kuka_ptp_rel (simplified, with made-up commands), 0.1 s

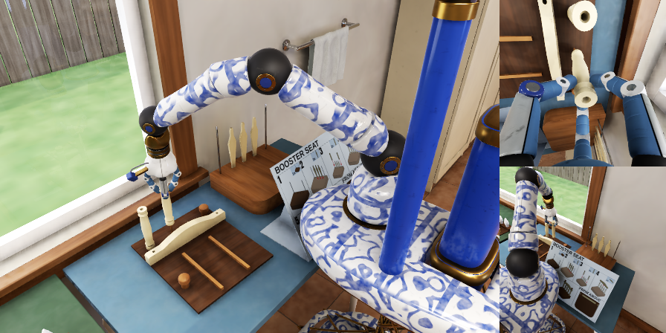R joints -41 48 -12 76 1 51 65, 567 295 184, 16 -7 -99, 83 -53 17, 21, tips 0 -18 145, 17 9 146, -16 9 145. Torso joints 575. Base. Camera -248 779 867, 58 -60 -55, -73 -68 -3

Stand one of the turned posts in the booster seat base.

PTP_REL {A1 0.01, A2 -0.58, A3 -0.04, A4 0.11, A5 -0.05, A6 0.44, A7 -0.09}
GRIP(6.0)
